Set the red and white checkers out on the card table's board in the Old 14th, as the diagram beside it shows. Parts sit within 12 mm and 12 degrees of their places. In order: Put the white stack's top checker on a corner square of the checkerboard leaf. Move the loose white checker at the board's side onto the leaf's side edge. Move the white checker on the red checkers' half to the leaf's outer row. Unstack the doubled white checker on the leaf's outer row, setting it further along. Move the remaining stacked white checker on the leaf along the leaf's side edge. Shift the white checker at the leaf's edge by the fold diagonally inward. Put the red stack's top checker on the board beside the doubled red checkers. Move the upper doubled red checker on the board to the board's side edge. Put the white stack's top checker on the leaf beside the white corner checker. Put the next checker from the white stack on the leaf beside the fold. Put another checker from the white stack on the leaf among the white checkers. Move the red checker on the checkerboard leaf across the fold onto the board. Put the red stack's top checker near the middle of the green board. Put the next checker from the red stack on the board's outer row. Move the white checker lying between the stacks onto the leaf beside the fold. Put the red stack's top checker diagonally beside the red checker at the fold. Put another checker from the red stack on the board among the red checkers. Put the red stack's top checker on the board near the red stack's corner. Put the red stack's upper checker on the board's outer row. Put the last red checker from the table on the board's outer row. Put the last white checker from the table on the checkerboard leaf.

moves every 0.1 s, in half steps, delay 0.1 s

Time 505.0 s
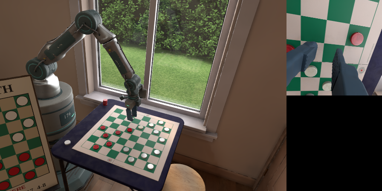C530 R496683506507599513546485588033e433543506

R421488570504480500500
R420488571504480500500
R420488569504480500500
R421488569504480501500
R422488570504480501500
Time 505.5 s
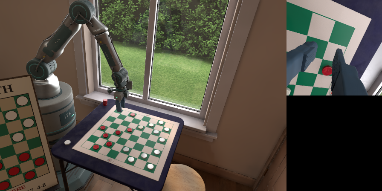C530 R475680524506598517529482594033e424533515

R422490570504480501500
R420492569504478499500
R422494567506480499500
R423494564506480501500
R438498553504484501500
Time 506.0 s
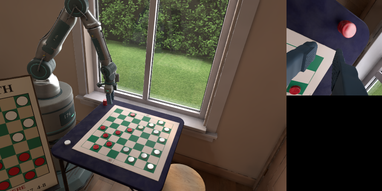C530 R455678543503598521511479597033e415527524

R454502539504488502500
R475502522
R490500506502498500500
hold
hold
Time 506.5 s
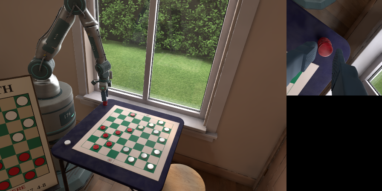C530 R445679552501597523502477597033e413526529

hold
hold
R496512500
R496524502
R496524502
